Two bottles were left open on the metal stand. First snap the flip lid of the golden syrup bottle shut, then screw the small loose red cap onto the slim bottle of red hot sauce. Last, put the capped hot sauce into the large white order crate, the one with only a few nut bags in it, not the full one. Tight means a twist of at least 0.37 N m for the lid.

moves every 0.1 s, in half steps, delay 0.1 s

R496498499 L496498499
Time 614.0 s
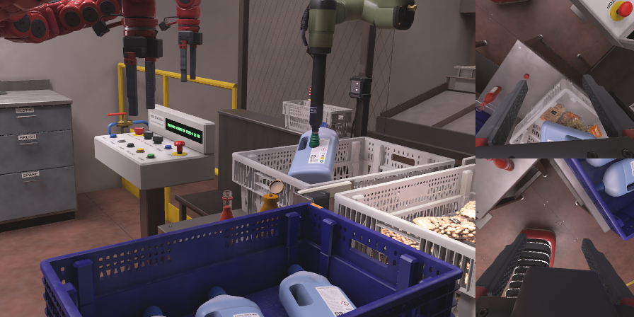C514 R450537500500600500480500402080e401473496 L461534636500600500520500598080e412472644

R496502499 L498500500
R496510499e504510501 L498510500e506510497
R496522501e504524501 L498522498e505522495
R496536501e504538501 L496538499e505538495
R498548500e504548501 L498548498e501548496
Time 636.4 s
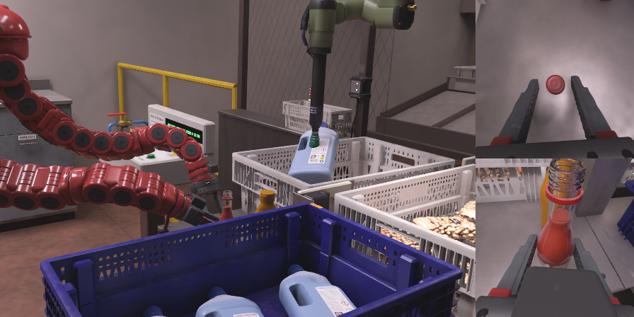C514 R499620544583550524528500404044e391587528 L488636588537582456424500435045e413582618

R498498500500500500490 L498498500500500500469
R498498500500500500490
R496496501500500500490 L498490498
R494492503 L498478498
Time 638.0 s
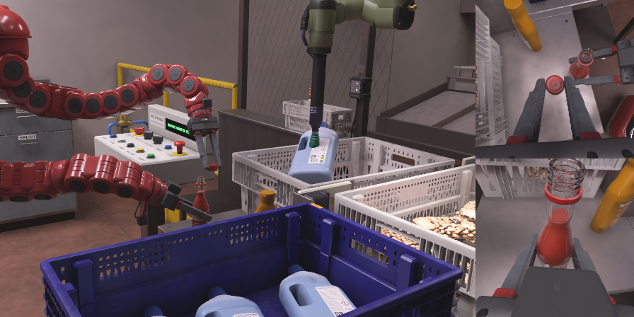C514 R479618568580550534539500408044e375590552 L482587580526582449410501455027e418544627

Le504494501
hold
R496498499
hold
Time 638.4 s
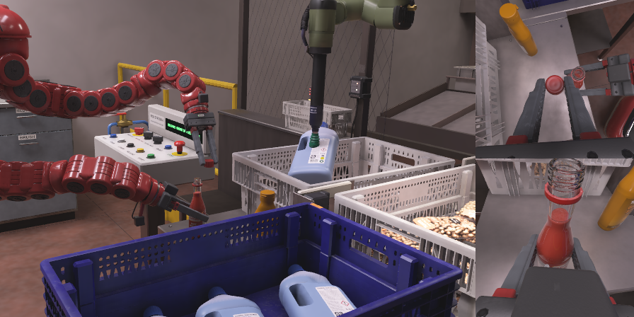C514 R477620571580550534539500408044e373591554 L480585578525582448410500456027e417543627

R498498498
hold
L498498498
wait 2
L498498498
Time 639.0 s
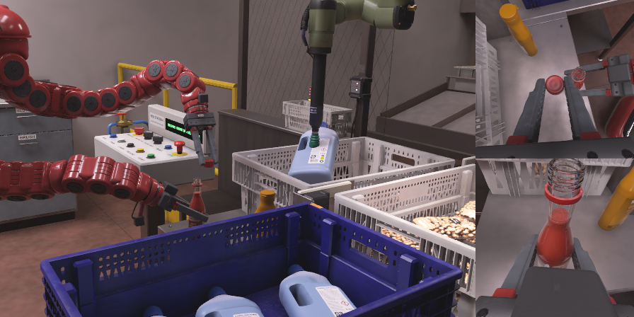C514 R477620571579550534539500408044e373591554 L480585578525582448410500456027e417543627

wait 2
L488498486
L478500471e492516471
L465502452502502500500e484532442
L460506447e479540426
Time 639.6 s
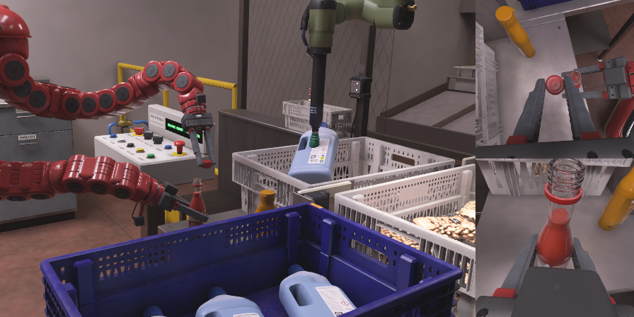C514 R477620571580550534539500408044e373591554 L478585575526582448410501456027e416544625

L467508454e482536430
L478516473e488530447
L490520487e495528464
L493526495500500502500e496528474
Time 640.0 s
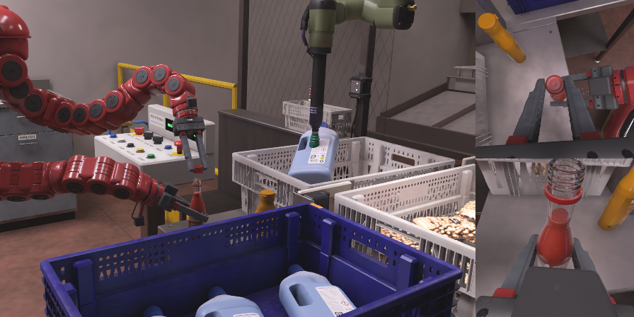C514 R477620571580550534539500408044e373591554 L474587568525582448410501457027e412551613

L496526499e499528480
L498524498e500526484
L498522498e500522486
L498514498e500518488
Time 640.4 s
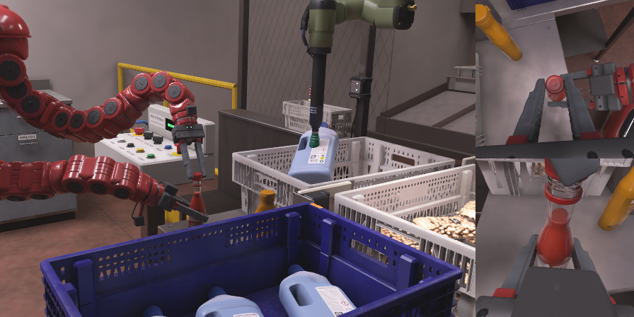C514 R477620571580550534539500408044e373591554 L473592568525582448410500457027e412556608

L498506498e499512492
Le500506500
hold
hold
R498498500 L498500498500500500520
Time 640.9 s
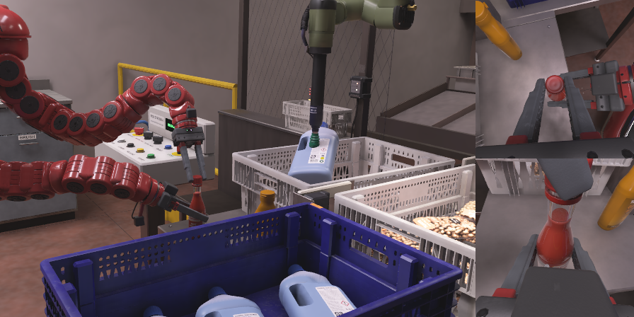C514 R477620571579550534539500408044e373591554 L473593568525582448410500457027e412558606

hold
hold
hold
hold
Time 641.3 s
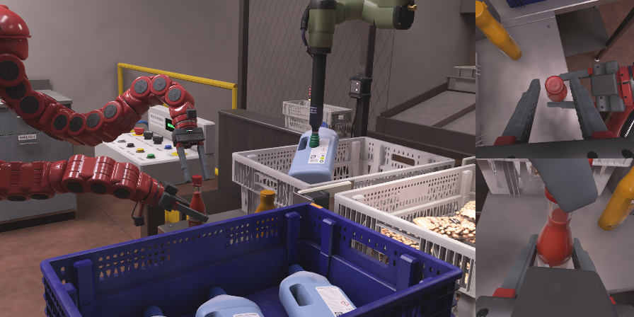C514 R477620571579550534539500408044e373591554 L473594568525582448410500457047e412558606

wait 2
L496498501507500503500
L496498501515500506500
L496500501528500512500
L496500501537500517500
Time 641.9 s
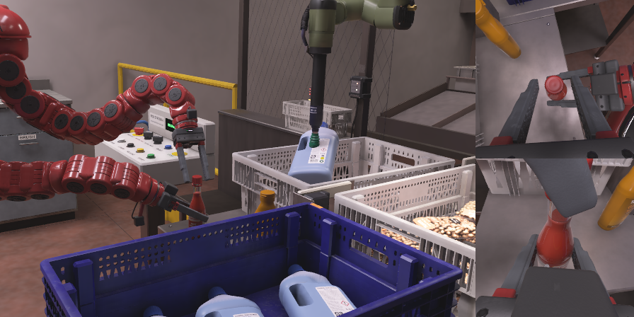C514 R477620571579550534539500408044e373591554 L473594568523584451410500457047e413556606

L496502501544500522500
L497500505548500522500
L497498505548500521500
L497496505545498520500
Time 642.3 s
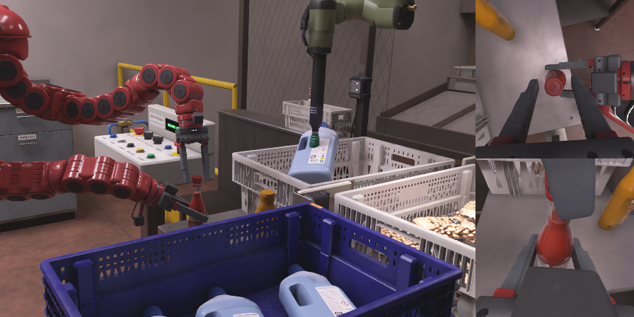C514 R477620571579550534539500408044e373591554 L473595568512596475410500457047e421543604

Re501502496 L498494502535498515500e535414430
L494494501524500511500
L496496499513500504500
hold
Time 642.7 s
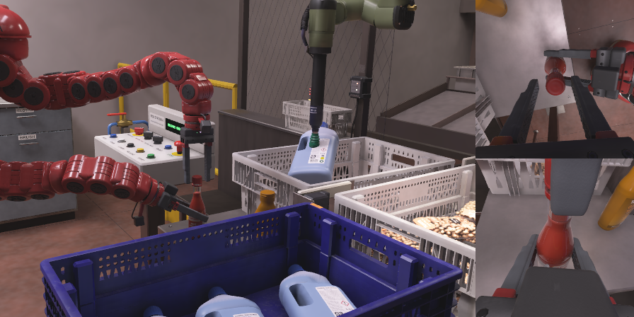C514 R477620571579550534539500408044e373591554 L473595569501600497410500456047e428527593

L498496500
hold
hold
hold
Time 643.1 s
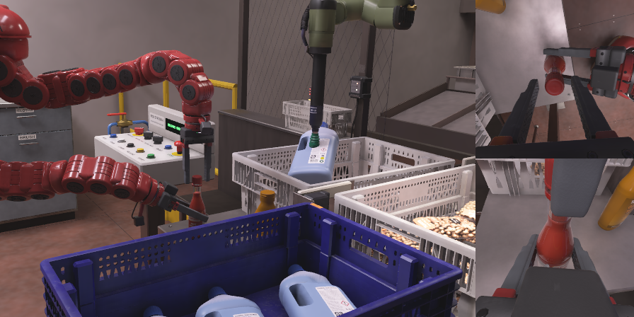C514 R477620571579550534539500408044e373591554 L473595569500600500410500456047e428525591

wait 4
L498498502500500500460
L498498502500500500460
L496496503500500500460
L496496501500500500469
